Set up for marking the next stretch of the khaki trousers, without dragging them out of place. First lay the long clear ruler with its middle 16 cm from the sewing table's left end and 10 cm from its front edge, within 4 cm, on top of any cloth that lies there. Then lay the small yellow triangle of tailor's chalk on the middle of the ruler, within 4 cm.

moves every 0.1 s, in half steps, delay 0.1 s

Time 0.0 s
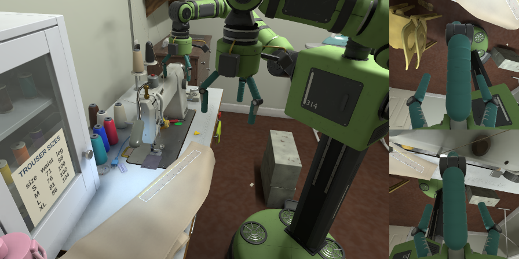C531 R485585490500600500443500582102e541529532 L518560372500600500443500582102e585518360

hold
R512498497
R535496494
R566504489500502500500
R594520486500506500494
R602552489500512500500
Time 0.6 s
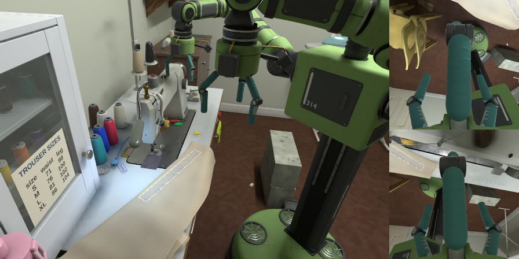C531 R491585489500600500444500583100e546528534 L518560372500600500443500582102e585518360

R591588496500516500496e554498524
R572616500500520498500
R558632502500524498494
R547636491498526498500
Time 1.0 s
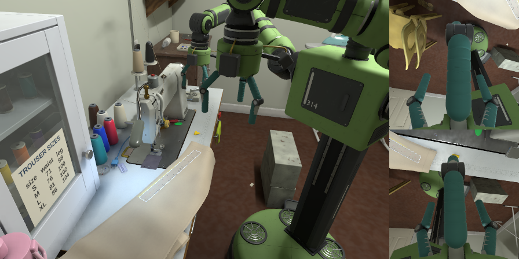C531 R505598488500600500451500587090e553528538 L518560372500600500443500582102e585518360

R537636474498530500494
R522622444498530500500
R504604414500532500496
R487574400500528500500
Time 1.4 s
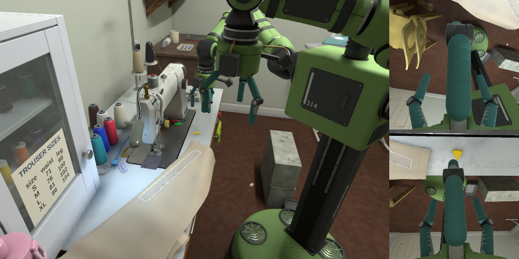C531 R510619484500600500465500594078e543535536 L518560373500600500443500582102e585518360

R478546405500524500500
R477524421498518502500
R477512435498516502500e453712475
R475508431498516502496e456716445
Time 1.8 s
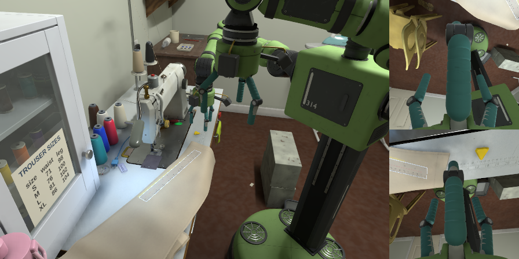C531 R507627469501600500477500597077e530563534 L518560372500600500443500582102e585518360

R468510412500518500500e446698405
R462510389500520500496e434648374
R456510368502520500500e425592361
R455510360502522500495e425544359
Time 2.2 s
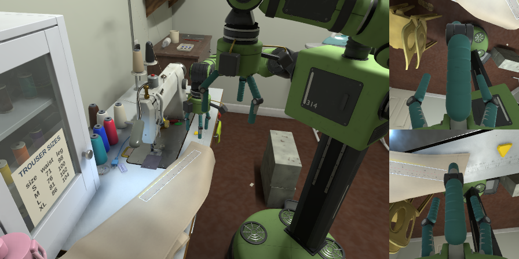C531 R502628456501600499487501599069e520590518 L518560373500600500443500582102e585518360

R453510358502522502500e431510364
R451514364500522502500e440488373
R445528377498520502500e452480390
R443546399498518502500e468490408
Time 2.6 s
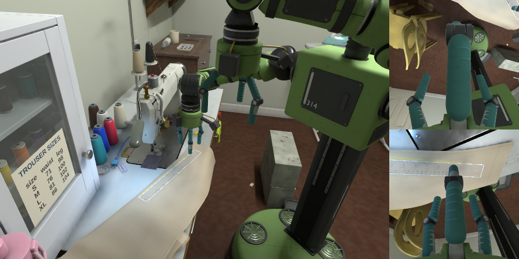C531 R494630434501600501499499600064e510590497 L518560372500600500443500582102e585518360

R449554434
R460554465498508502497
R475538487
hold
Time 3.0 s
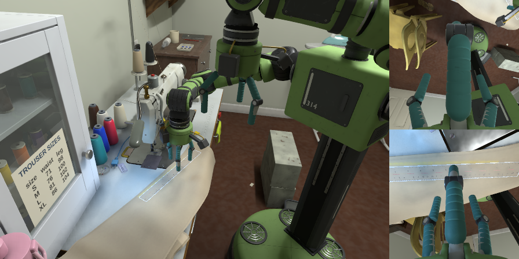C531 R487638423500600501506499600061e508591489 L518560372500600500443500582102e585518360

hold
hold
hold
hold
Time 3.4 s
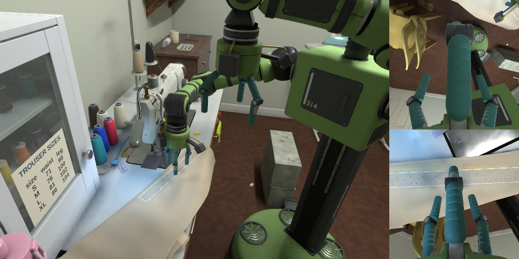C531 R486639423500600500506500600061e508591489 L518560372500600500443500582102e585518360

hold
R498514500
R498526498
R498538496
R498538496
R498528496
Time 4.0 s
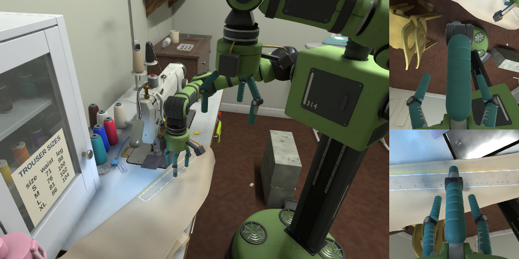C531 R486643423500600500506500600061e509593488 L518560372500600500443500582102e585518360

hold
hold
R500500500500500500490
R500500500500500500490
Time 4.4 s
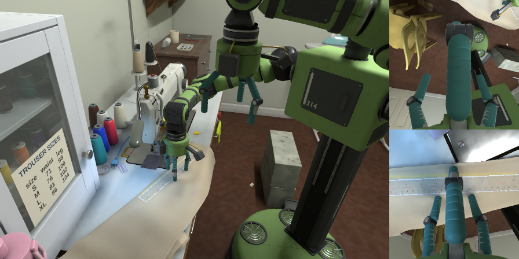C531 R485646422500600500506500600061e509594488 L518560372500600500443500582102e585518360

R500500500500500500490
R500500500500500500490
R500500500500500500490
R500500500500500500490
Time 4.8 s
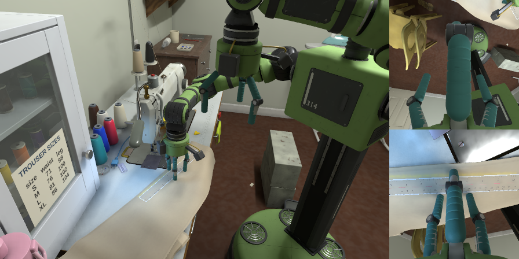C531 R485646422500600500506500600051e509594488 L518560372500600500443500582102e585518360

hold
hold
R500498500
R500486500500500500492
R500470500
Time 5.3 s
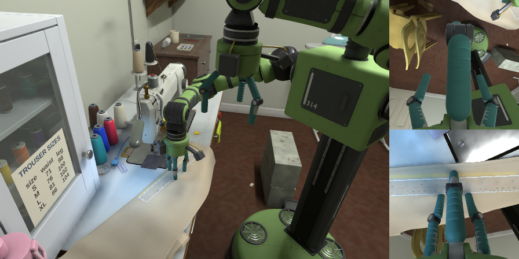C531 R485646422500600500506500600046e509594488 L518560372500600500443500582102e585518360

R500460500
R500460500
R500472500
R500484500
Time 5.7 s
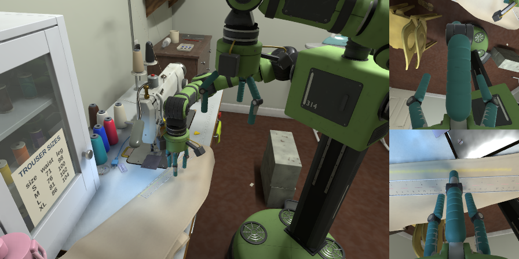C531 R485640422500600500506500600046e508592488 L518560372500600500443500582102e585518360

R500494500
hold
hold
hold
R500496480
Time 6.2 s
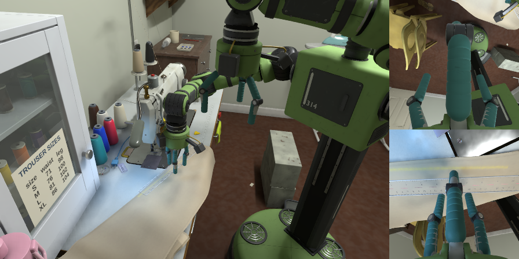C531 R485639422500600500506500600046e508591488 L518560372500600500443500582102e585518360

R503494456
R505490422
R504488396
R498488375
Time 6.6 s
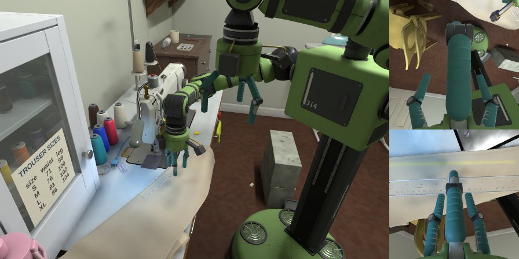C531 R486638415500600500506500600046e507592479 L518560373500600500443500582102e585518360

R489490364
R477496363
R466502369
R462510385
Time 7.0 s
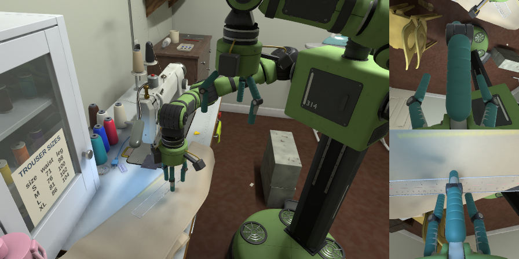C531 R484637395501600501506499600046e509589456 L518560372500600500443500582102e585518360

R464514407
R473522437
R480528464
R486534484
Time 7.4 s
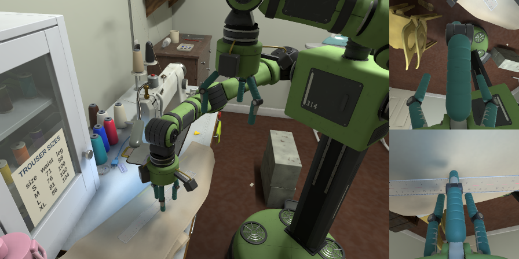C531 R479639380500600501506499600046e514584439 L518560372500600500443500582102e585518360

R490534497
R494526499
hold
R500506500
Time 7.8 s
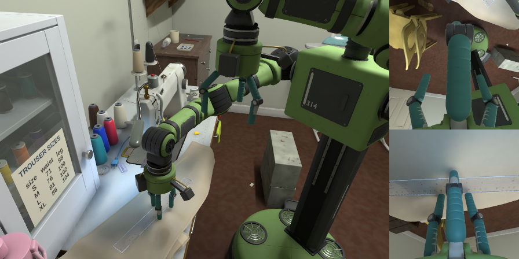C531 R477644379500600500506500600046e516585438 L518560372500600500443500582102e585518360

hold
hold
hold
hold
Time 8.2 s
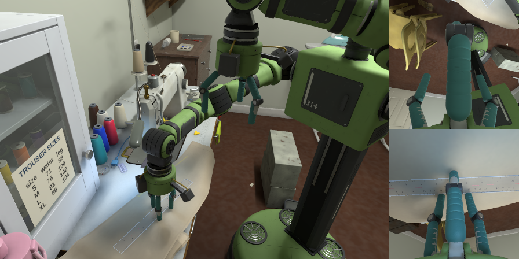C531 R477644379499600500506500600046e516585438 L518560372500600500443500582102e585518360

R500502500500500498511
hold
hold
hold
R500496500
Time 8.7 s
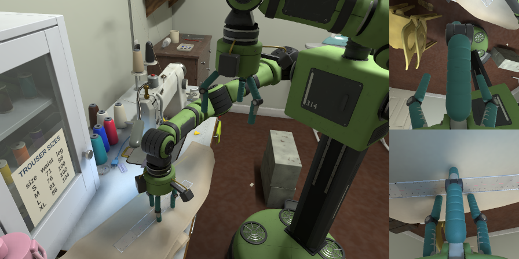C531 R477644379500600500506500600057e516585437 L518560372500600500443500582102e585518360

R506478501
R514458504
R525446525500498500500e470498555
R539446551500494500497e460508586
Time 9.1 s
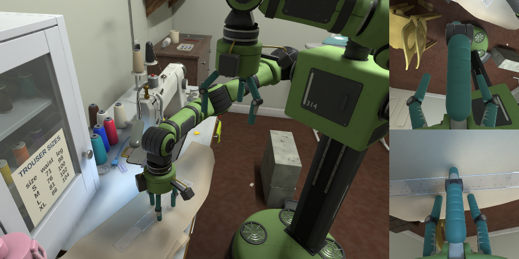C531 R478641379500600500506500600057e514584440 L518560372500600500443500582102e585518360

R549458584502492500500
R558474611500488500500
R560486629500488500500
R557492639500486498500e481524655
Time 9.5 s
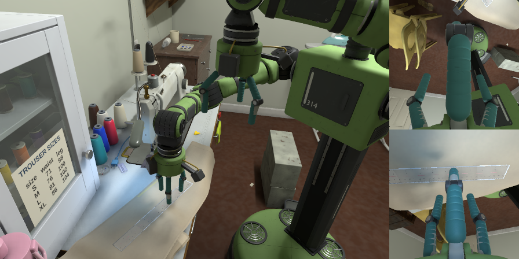C531 R486634391499600499502501600054e508588460 L518560372500600500443500582102e585518360

R553496643502486498500e489508652
R546498646502484498497
R540502649502484498500
R532504650502484498500
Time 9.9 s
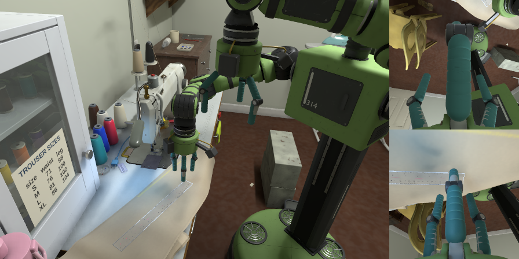C531 R494633413499600499494500600051e507589484 L518560372500600500443500582102e585518360

R523504652502486498500
R519506651502486498500
R517506651500486498500
R517506651500486498497
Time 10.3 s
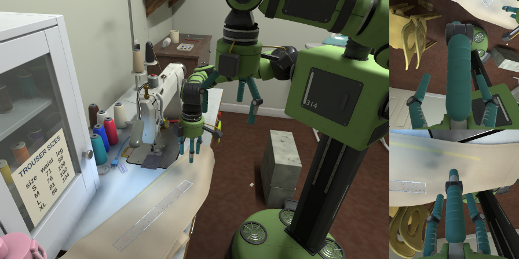C531 R498634437499600500486500599051e513585508 L518560372500600500443500582102e585518360

R517506651502486498500
R515504651502484500495
R515504651502484500500
R515504651500484500500
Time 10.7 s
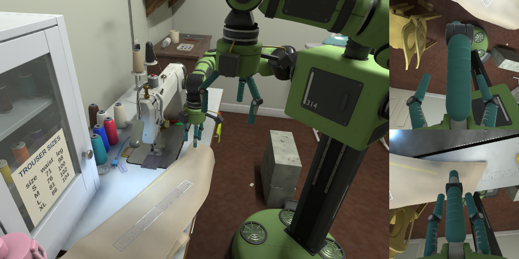C531 R500635461500600500478500598046e525572529 L518560373500600500443500582102e585518360

R516510647500486498500
R517516641500488498500e588394556
R512528612502490500500
R508540575
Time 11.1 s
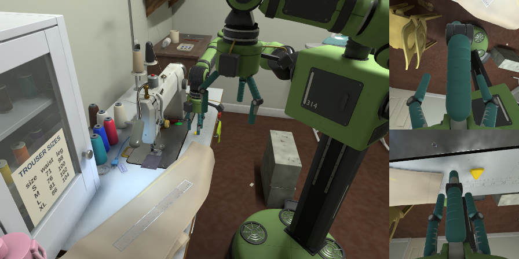C531 R503637484500600500470500596046e539554540 L518560373500600500443500582102e585518360

R504540539
R502528516
hold
R500504500
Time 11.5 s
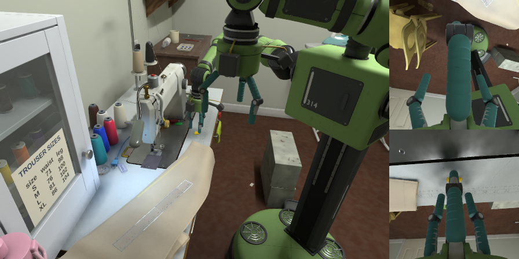C531 R504642491500600500469500595046e540552541 L518560372500600500443500582102e585518360

hold
hold
R498510500
R498520500
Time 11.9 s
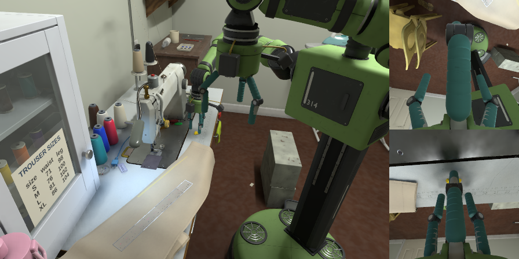C531 R504643491499600500469499595046e540553541 L518560372500600500443500582102e585518360

R498528500
R500528500
hold
R500510500
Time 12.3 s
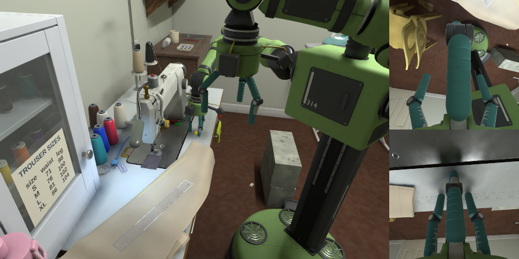C531 R503647491500600500469500595046e539555540 L518560372500600500443500582102e585518360

hold
R500502500500500500469
hold
hold
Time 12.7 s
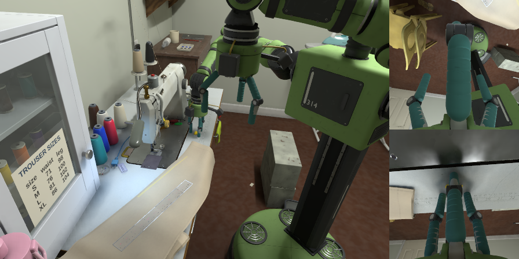C531 R503647491500600500469500595021e538555540 L518560372500600500443500582102e585518360

hold
R500498500
R500486500500500500493
R500474500
R500464500
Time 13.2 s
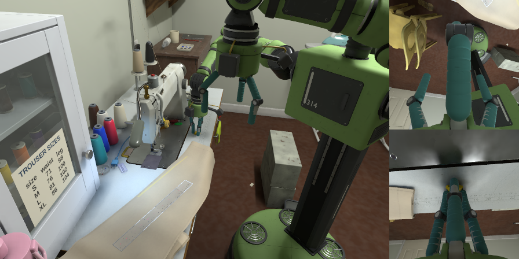C531 R503646491500600500469499595020e539554540 L518560372500600500443500582102e585518360

R500466500
R500476500
R500488500
hold
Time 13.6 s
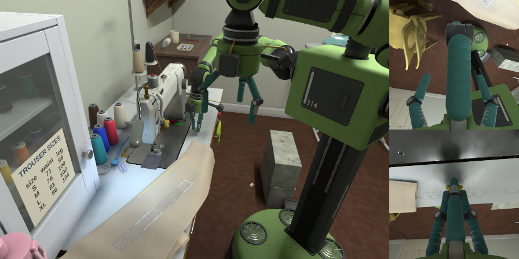C531 R504641491500600500469499595020e540552541 L518560372500600500443500582102e585518360

hold
hold
R496498477
R491496451
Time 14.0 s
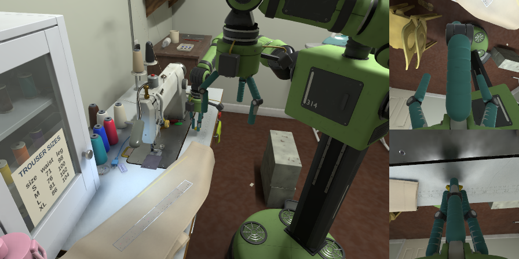C531 R503641490500600500469500595020e540552541 L518560372500600500443500582102e585518360

R486492412
R483492385
R481490365
R480490355
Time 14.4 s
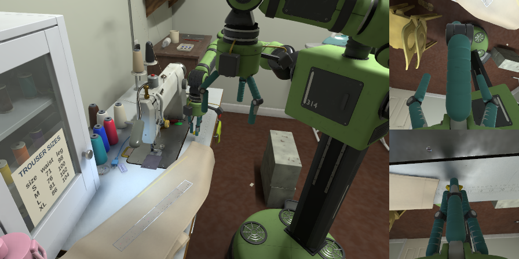C531 R501640475500600500469499595020e531564535 L518560372500600500443500582102e585518360

R478488351498500500500
R478488351
R478488351
R478488351
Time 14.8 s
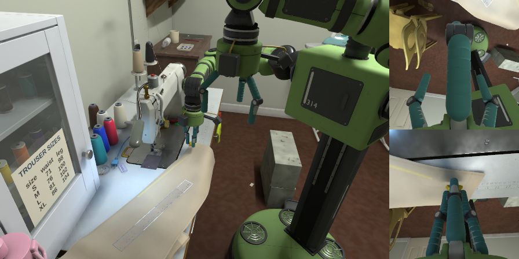C531 R497638452500600500469500595020e518581519 L518560372500600500443500582102e585518360

R479488349
R479488349
R476490350
R472492352
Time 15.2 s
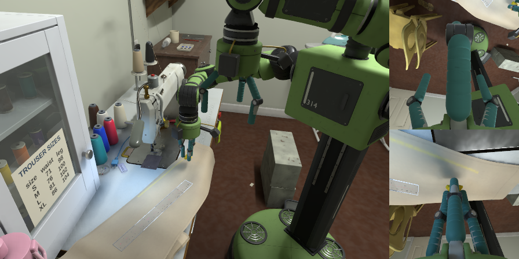C531 R494636428500600500469500595020e509590495 L518560372500600500443500582102e585518360

R466494353500500502504e478502353
R462498353
R454500356
R447504359
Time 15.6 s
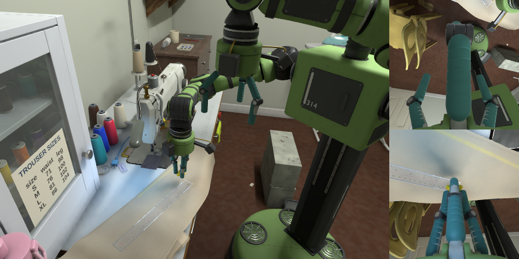C531 R488636405500600501469499595020e507589471 L518560372500600500443500582102e585518360

R445506365
R445508375
R451514398
R458522425
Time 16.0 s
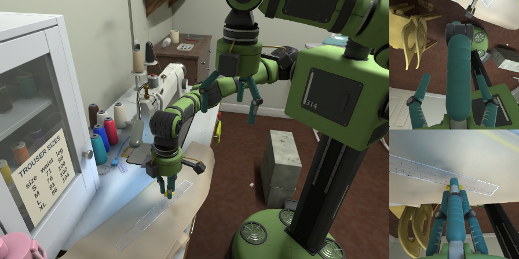C531 R480637385501600501469499595020e511584447 L518560372500600500443500582102e585518360

R467530456
R474534479
R483528494
R488518501
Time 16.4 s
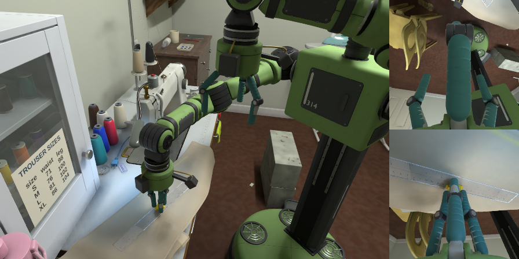C531 R475641379500600500469500595020e516581436 L518560372500600500443500582102e585518360

hold
hold
hold
R500500500500500500516
hold
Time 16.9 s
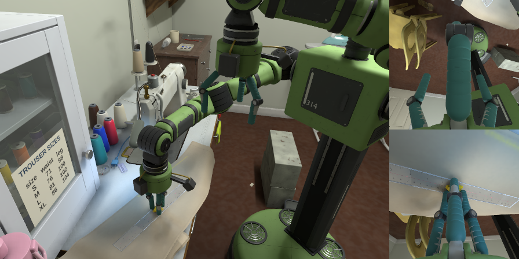C531 R475642379499600500469500595020e516582436 L518560372500600500443500582102e585518360

hold
R500500500
R500498500
R502484500
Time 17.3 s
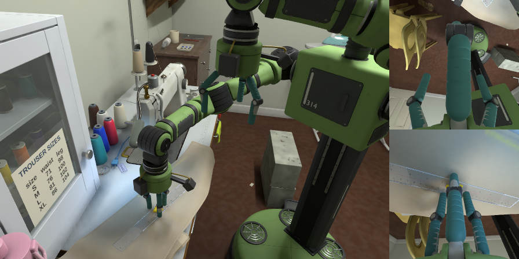C531 R475642379499600500468500595037e516582436 L518560372500600500443500582102e585518360

R506464503498500500506
R519440512
R537426530498500500510
R559428553e455508598
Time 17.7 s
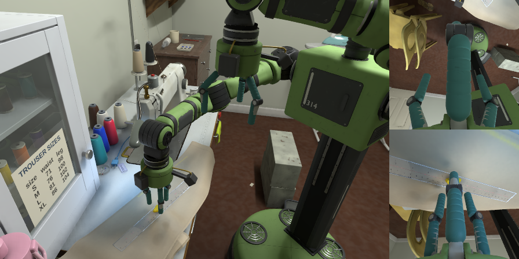C531 R477635380499600499468501595050e513581441 L518560372500600500443500582102e585518360

R575438571500500500508
R584450580
R584458580502500498504e473502602
R571466566e477484580
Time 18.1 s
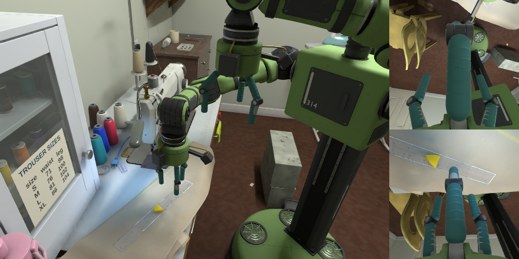C531 R489626391498600498468501595062e507584458 L518560372500600500443500582102e585518360

R555474550e481472560
R535484532e488476537
hold
hold
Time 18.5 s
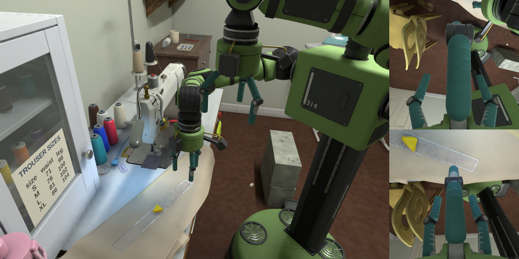C531 R496622398499600499469500595062e504580466 L518560373500600500443500582102e585518360

hold
hold
hold
hold
